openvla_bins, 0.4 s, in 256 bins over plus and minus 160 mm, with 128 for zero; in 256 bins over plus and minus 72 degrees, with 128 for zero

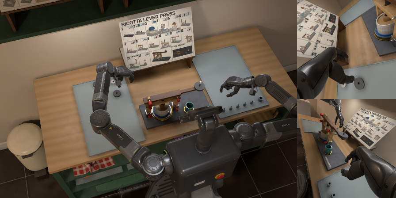R 425 -33 1840, -36 58 73, -82 -57 4, 15, tips 15 26 124, 15 69 125, 7 43 74, -10 41 66, -22 39 60. L -133 -95 1906, -1 52 86, -82 49 -30, 65, tips 15 -6 124, 24 -86 125, 6 -86 126, -10 -41 66, -21 -39 60. Base. Camera 1708, 1 -51 -86

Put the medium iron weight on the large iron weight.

128 128 128 128 128 128 40 128 128 128 128 128 128 128 128 128 128 128 128 128 128 128 92 154 159 129 124 122 174 128 128 128 128 128 128 128 128 128 128 128 128 128 128 128 128 128 128
